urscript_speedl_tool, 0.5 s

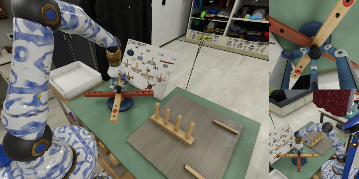R -112 476 613, 0 100 0, -100 0 2, 28, tips 0 -21 146, 21 11 146, -20 11 145. Base. Camera 1419, -2 63 78, 100 4 0

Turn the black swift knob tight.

speedl(in_tool([0.000, 0.000, 0.000, -0.01, 0.00, 2.08]), a=5)
rq_move(231)
set_thumb([0.000, 0.000, 0.000])
set_index([0.000, 0.000, 0.000])
set_middle([0.000, 0.000, 0.000])
set_base([0.000, 0.000, 0.000])
